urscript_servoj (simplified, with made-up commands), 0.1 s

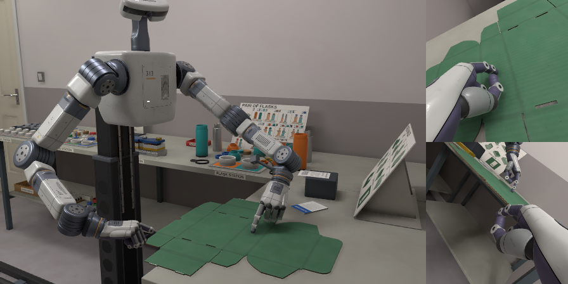R joints -34 26 16 97 110 -49 -97, 334 -320 743, 38 32 -86, 65 56 50, 0, tips 33 78 95, 28 109 122, 6 40 64, -10 38 59, -22 37 54. L joints 58 -4 -59 29 87 -61 -57, 608 -79 805, -19 -9 -98, -24 97 -4, 0, tips 33 -78 94, 29 -111 121, 6 -40 64, -10 -38 59, -22 -37 55. Torso joints 744. Base. Camera 1060 -1052 1280, -53 82 -20, 84 55 0
right: servoj([-0.5955, 0.4594, 0.2867, 1.6901, 1.9132, -0.8539, -1.7009])
right: rq_move(255)
right: set_thumb([0.033, 0.078, 0.095])
right: set_index([0.028, 0.109, 0.122])
right: set_middle([0.006, 0.040, 0.064])
right: set_ring([-0.010, 0.038, 0.059])
right: set_little([-0.022, 0.037, 0.054])
left: servoj([1.0136, -0.0760, -1.0341, 0.5091, 1.5257, -1.0666, -1.0025])
left: rq_move(255)
left: set_thumb([0.033, -0.078, 0.094])
left: set_index([0.029, -0.111, 0.121])
left: set_middle([0.006, -0.040, 0.064])
left: set_ring([-0.010, -0.038, 0.059])
left: set_little([-0.022, -0.037, 0.055])
set_torso([0.744])
set_base([0.000, 0.000, 0.0000])

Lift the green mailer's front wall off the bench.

right: servoj([-0.5880, 0.4625, 0.2824, 1.6852, 1.9106, -0.8525, -1.6950])
right: set_thumb([0.032, 0.078, 0.095])
right: set_index([0.029, 0.109, 0.122])
right: set_middle([0.005, 0.040, 0.064])
right: set_ring([-0.010, 0.037, 0.059])
left: servoj([1.0245, -0.1035, -1.0487, 0.4511, 1.5098, -1.0650, -1.0034])
left: set_thumb([0.032, -0.078, 0.095])
left: set_index([0.024, -0.103, 0.124])
left: set_little([-0.021, -0.037, 0.055])
set_base([0.000, 0.000, 0.0001])
